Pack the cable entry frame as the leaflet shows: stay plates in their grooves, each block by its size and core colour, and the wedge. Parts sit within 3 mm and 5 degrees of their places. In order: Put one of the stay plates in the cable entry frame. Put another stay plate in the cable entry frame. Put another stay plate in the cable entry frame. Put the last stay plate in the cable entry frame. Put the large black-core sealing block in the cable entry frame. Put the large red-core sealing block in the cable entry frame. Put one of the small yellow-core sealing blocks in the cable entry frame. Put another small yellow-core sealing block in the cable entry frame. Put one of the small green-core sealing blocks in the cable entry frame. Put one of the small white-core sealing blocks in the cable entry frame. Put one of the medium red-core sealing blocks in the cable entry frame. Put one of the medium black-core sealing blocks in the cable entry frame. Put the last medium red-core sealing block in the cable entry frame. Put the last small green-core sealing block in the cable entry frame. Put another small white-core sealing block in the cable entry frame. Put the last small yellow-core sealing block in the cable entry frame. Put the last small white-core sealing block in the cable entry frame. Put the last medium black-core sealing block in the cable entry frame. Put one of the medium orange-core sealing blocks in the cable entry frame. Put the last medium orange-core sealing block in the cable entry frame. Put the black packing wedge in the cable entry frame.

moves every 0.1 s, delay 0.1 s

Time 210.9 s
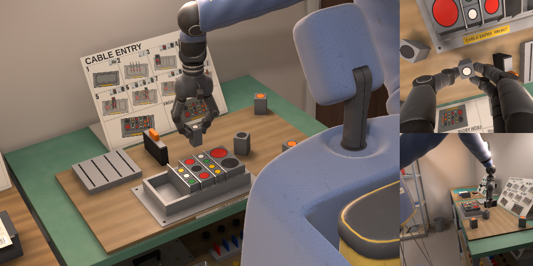C532 R481750661496600493402495481021t500477676i515523679m485518677e586626639

R500510499
R500502498
R500499498
hold
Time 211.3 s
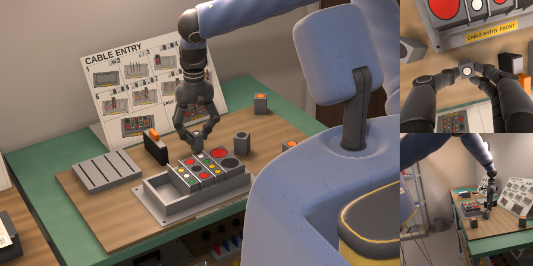C532 R482753661496600493402495481021t500477676i515523679m485518677e585628640

hold
hold
R500502498497499499500
R501506498495499499500
R500507499
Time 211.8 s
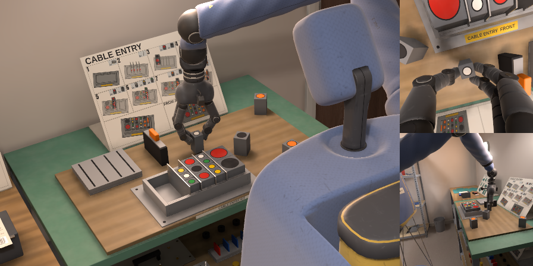C532 R482754661497599490402495480021t500477676i515523679m485518677e584630640

R500504499499500499500
hold
R499499498500500500500
hold
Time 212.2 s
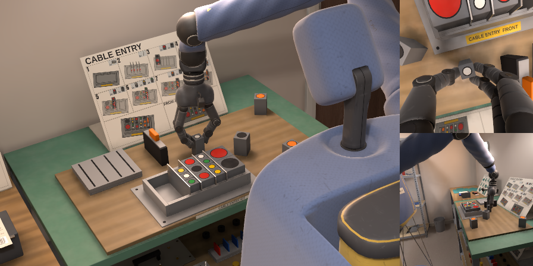C532 R482756661498599488402496480021t500477676i515523679m485518677e584631640

R500499499
Rt500502500i500496499
Rt500501500i500499500
Rt500499500i500501500m500501500
Rt500498500i500502500m500503500
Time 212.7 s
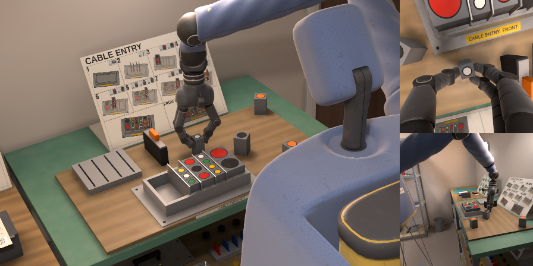C532 R482756661498599488402496480022t500476677i515524679m485518677e584631640

Rt500496500i500503500m500504500
Rt500495500i500504500m500505500
Rt500492500i500508500m500511501
Ri500507499
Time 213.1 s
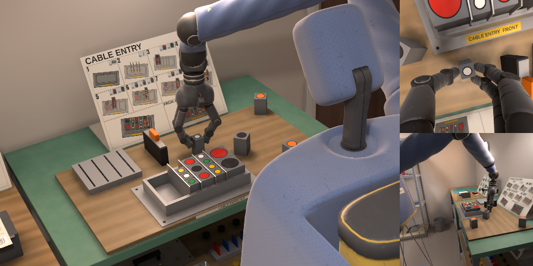C532 R482756661498599488402496480031t500472677i515527679m485523677e584631641

Ri500504499m500508500
Rt500498500
Rm500502500
hold
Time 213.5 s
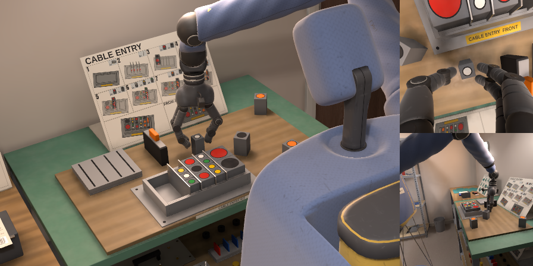C532 R482756661498599488402496480044t500466677i515532678m485532678e584631641

hold
R499492498t500502500i500499500m500499500
R500485498501500500500t500508498i500495499m500494499
R500480498504499501500t500503500i500498500m500498500
R500479497507499502500t500508498i500493499m500493499
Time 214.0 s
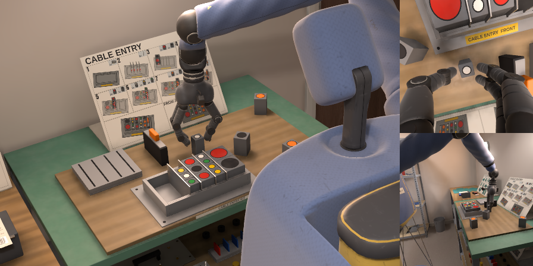C532 R482752661498599490402496480037t500471676i515530678m485530678e585628639

R501481495509499503500t500498501i500500501m500500501e512485495
R501484494510499503500
R501490495507499502500
Ri500501500m500501500
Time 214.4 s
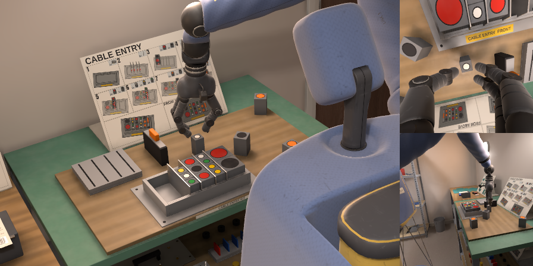C532 R482745660493600503403494478036t500470676i515529678m485529678e590622637

hold
hold
hold
hold
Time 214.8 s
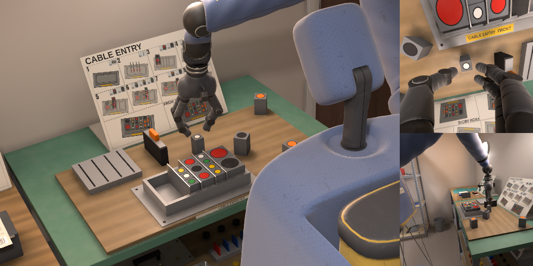C532 R482745660493600503403494477037t500469677i515529678m485529678e591622637

hold
hold
hold
R500508498
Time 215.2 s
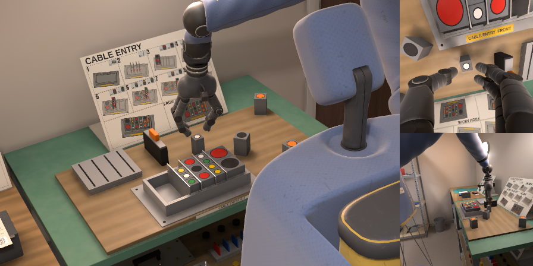C532 R482745660493600503403494477037t500469677i515529678m485529678e591622637

R500517499
R499517499
R499510499
R500504498
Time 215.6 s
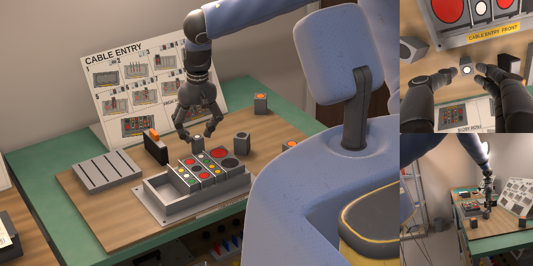C532 R482752660493600503403494477037t500469677i515529678m485529678e590626639

R500500498
hold
hold
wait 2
R499499499
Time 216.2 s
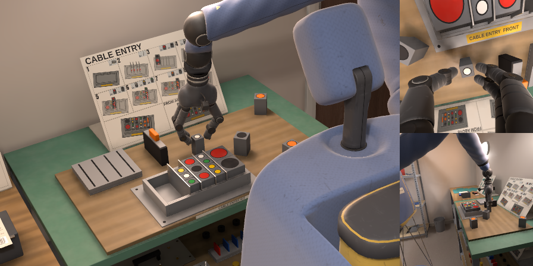C532 R482752660493600503403494477037t500469677i515529678m485529678e590626639

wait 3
Rt500505500i500495500m500494500
hold
Rt500505500i500495500m500494500
Rt500502500i500499500m500499500
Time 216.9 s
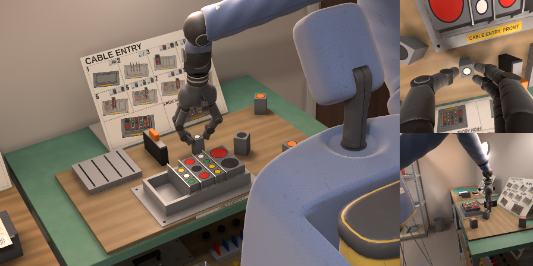C532 R482752660493600503403494477028t500474677i515525678m485524678e590626639

Rt500506498i500495498m500495498
Rt500503500i500497500m500498500
Rt500505499i500496499m500496499
Rt500509497i500492498m500493498
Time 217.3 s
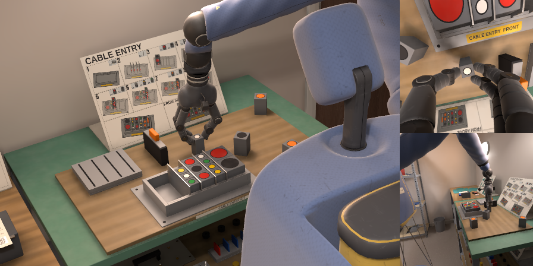C532 R482752660493600503403494477022t500477676i515523678m485520677e590626639

Rt500512495i500489496m500491497
Rt500509497i500491497m500495499
R499497499m500498500
R499496499t500506499i500492498m500501501
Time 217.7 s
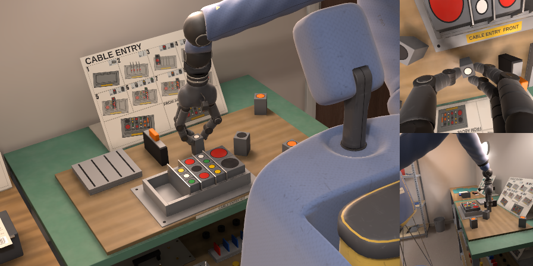C532 R482752660493600503403494477018t500479676i515524678m485515676e590626639

R499490498t500503500i500494499m500503501e499496498
R499482497t500502500i500495499m500503501e500491496
R497474492t500501500i500495499m500504501e498486493
R493467483501500498500i500496499
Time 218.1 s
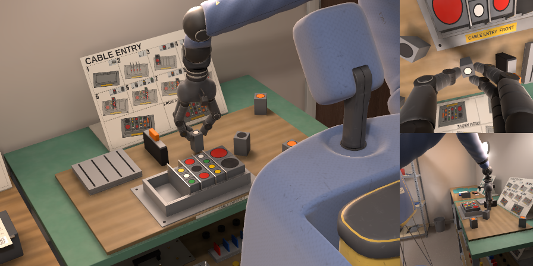C532 R482746659493600503403494477020t500478677i515524679m485518677e590621637

R488466474502500496500t500501499m500501500
R483473464502500495500t500501499
R480483459502500495500t500500499i500497499m500501500
R479490456503500495500i500496499e466488485
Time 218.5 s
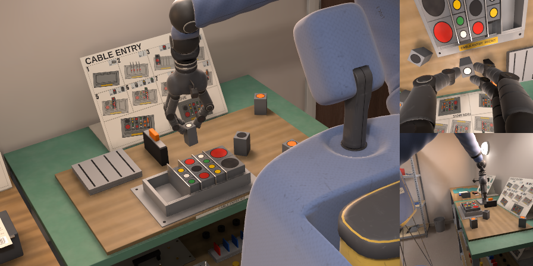C532 R475734643500600507403501477023t500476676i515524678m485519677e581613631

R480495455503500495500t500503499m500499500e463489484
R480497456502499495500t500506498i500494498m500497499e463492485
R483499462501499496500t500508498i500493498m500496499e467496488
R487500471501500497500t500506498
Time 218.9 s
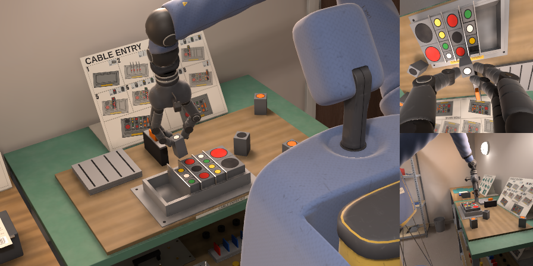C532 R467734625506599511403509476020t500478676i515523678m485517677e566608624

R492499481501500498500
Rt500504499i500494498m500499500
R499499497t500503499i500495498m500501500
hold
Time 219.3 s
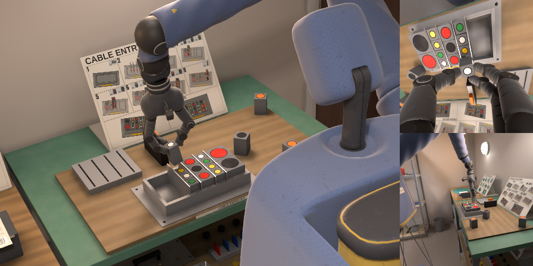C532 R466734622507599512403510477020t500478676i515523678m485517677e562608622

Rt500502500i500496499m500502501
R499500499502500501500
R499504500505500502500t500503499i500494498
R500506500506500503500i500495499m500499500
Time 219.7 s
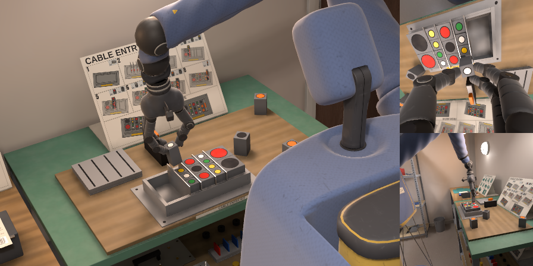C532 R466735623506599515403509477021t500477677i515523678m485518678e562608622

R500505499t500502499
R499503498i500496499m500501500
R496501497m500501500
R498502498499500502500t500501500i500497499
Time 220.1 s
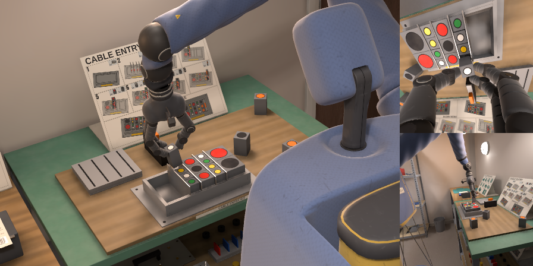C532 R465736623504598518403508477021t500477676i515523678m485519678e561608622

R502504500497500506500t500502500i500496499
R507505501495500509500
R510505500494500510500t500503499
R508506498496500508500e529514515
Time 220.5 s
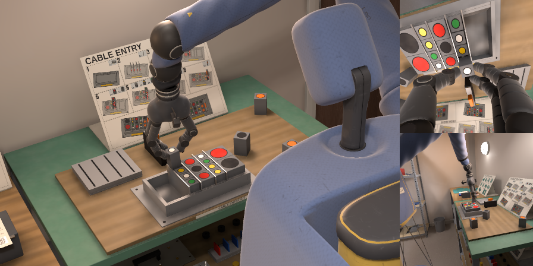C532 R468740623491599510403494477022t500477677i515523678m485519678e574614630

R503509498t500502499i500497499e511510508
R498510498e500509505
R498509498e498509505
R499508500e499508504
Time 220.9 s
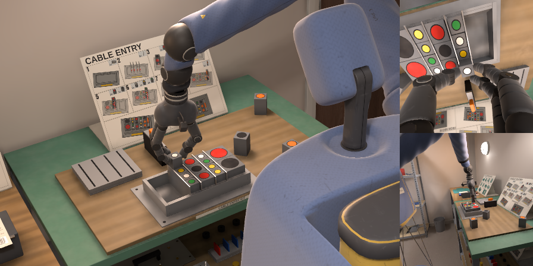C532 R468744623490599510403492477022t500477677i515523678m485519678e576617632

R500508501i500496499e498507504
R500506500t500503499
hold
R499500498
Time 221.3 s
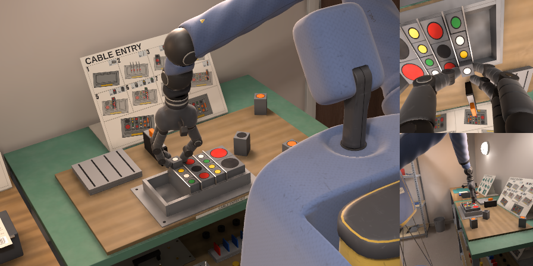C532 R468746623490599510403492477022t500477677i515523678m485519678e576618633

Rm500499500
hold
hold
Rt500501500i500498500
Rt500499500i500499500m500501500
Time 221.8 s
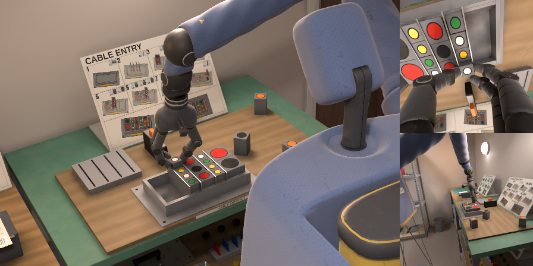C532 R468746623490599510403492477021t500477676i515523678m485518678e575618633

Rt500498500i500501500m500502500
Rt500497500i500503500m500504500
Rt500496500i500504500m500505500
Rt500493500i500505499m500508500
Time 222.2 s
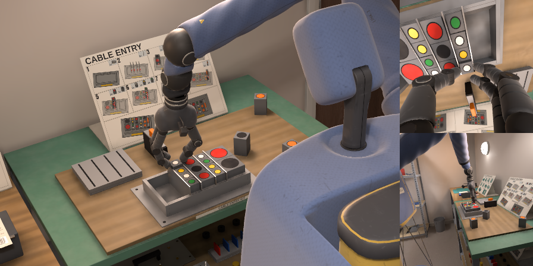C532 R468746623490599510403492477025t500476676i515525679m485521678e575618633

Rt500492500m500507500
Rt500493501
Rt500495501
Rt500496501
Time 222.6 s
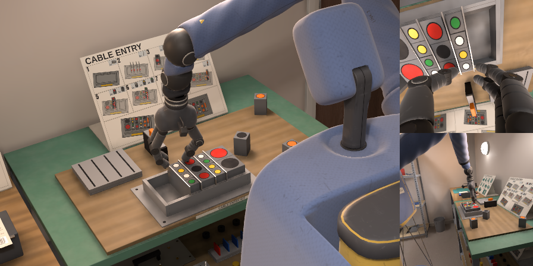C532 R468746623490599510403492477038t500468676i515529678m485529678e575618633

hold
Ri500499500
Rt500497501
hold
Rt500498501
R505498502499501500500t500490501i500507500m500507500
R513494508499503500500t500489501
R524492516499507500500
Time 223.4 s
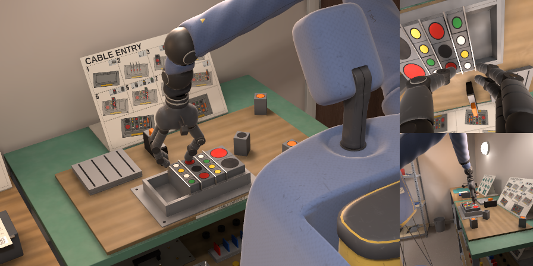C532 R470746625490599509402492479050t500461677i515534678m485533678e579618634

R534492523498511499500t500501499e534501506
R541495528497514499500t500504499e539504507
R543497530497515499500e541506507
R543498531497515499500t500503500e540507506
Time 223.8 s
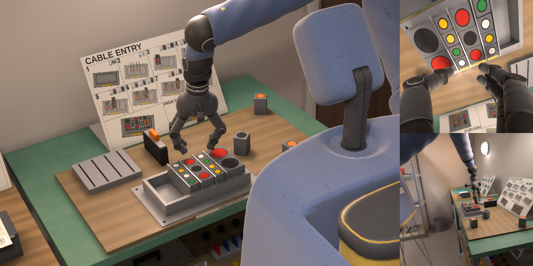C532 R487744637493600507400493499052t500462676i515536678m485536678e596619637

R543499531497516498500e539508505
R543499530497516498500t500501500e538509504
R542499530497515499500e537509503
R537500526497513499500e531508502
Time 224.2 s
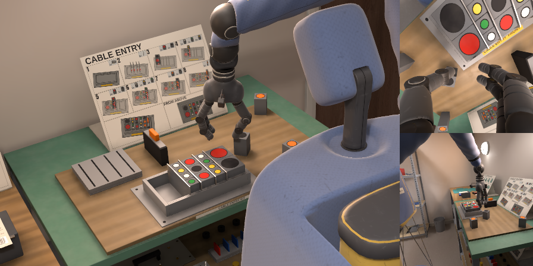C532 R506744652495600503403495523050t500463676i515536678m485536678e613622638

R528502520498510499500
R517502511499506498500
R507501504500503499500
hold
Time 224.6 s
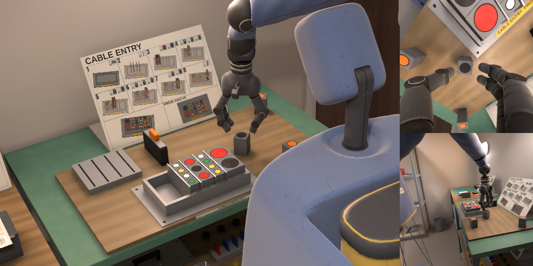C532 R515745658496600501406496533050t500463676i515536678m485536678e620624639

hold
hold
R500507497
R500516496
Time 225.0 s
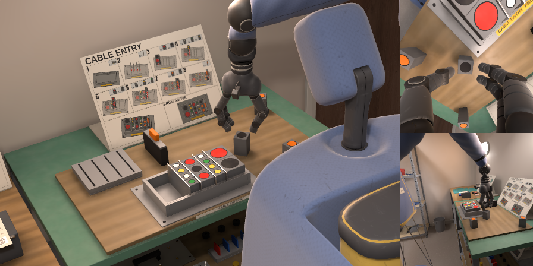C532 R515747657497600501406496533050t500463676i515536678m485536678e620625639

R500516497
R500511498
hold
R499500498
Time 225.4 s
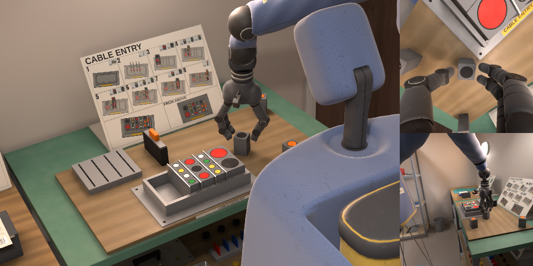C532 R515752657497600501406496533050t500463676i515536678m485536678e620628641

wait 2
Rt500504500i500496500m500496500
Rt500505500m500495500
Ri500495500
Rt500505500i500496500m500495500
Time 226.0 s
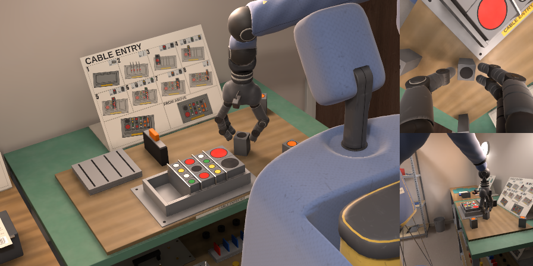C532 R515752657497600501406496533042t500467676i515532678m485531678e620629641

Rt500505500i500496500m500496500
Rt500505500i500496500m500496500
Rt500501500i500500501m500499500
Rt500509497i500494498m500493498
Rt500518494i500486496m500486496
Rt500524491i500481494m500481494
